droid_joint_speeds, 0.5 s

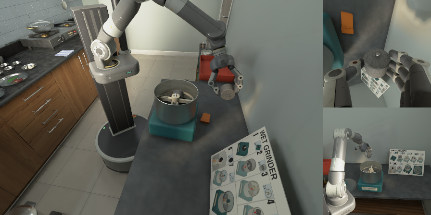R joints -49 38 -6 83 -40 46 3, 649 437 248, 51 0 -86, 58 74 35, 62, tips 0 -44 176, 30 39 178, 0 41 178, -30 39 178. Torso joints 745. Base. Camera 1068 -176 727, -66 36 -66, 50 86 -3

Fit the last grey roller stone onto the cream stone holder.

[0.08, -0.51, -0.06, 0.56, -0.01, -0.08, -0.03, 0.69, 0.000, 0.000, 0.000, 0.000, 0.000, 0.000, 0.000, 0.000, 0.000, 0.000, 0.000, 0.000, 0.000, 0.000, 0.000, 0.000]
